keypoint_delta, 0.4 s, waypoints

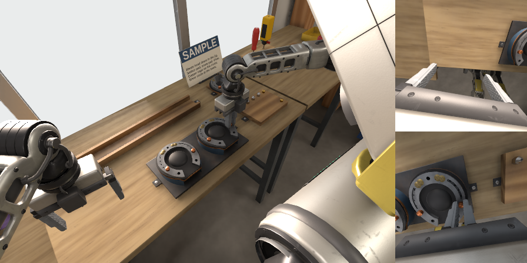R 83 515 537, 0 100 0, 76 0 65, 12. L -248 414 193, 0 100 0, 85 0 53, 110. Base. Camera 582, -4 72 70, 100 6 0

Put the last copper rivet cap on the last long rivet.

R500501500492500494507500507 L500500500 B500500500
